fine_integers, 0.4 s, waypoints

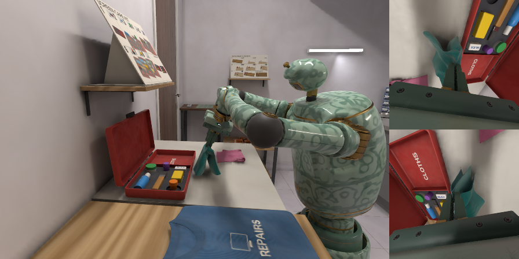R 567 -12 146, 34 14 -93, -94 -1 -34, 5. L 563 67 146, 36 -15 -92, 93 0 36, 2. Base. Camera 533 934 427, 10 -96 -24, -99 -10 1
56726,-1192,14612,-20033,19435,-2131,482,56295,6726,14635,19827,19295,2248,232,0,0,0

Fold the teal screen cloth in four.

56689,-1103,14640,-20041,19430,-2130,397,56299,6735,14634,19824,19298,2248,316,1,-11,-4
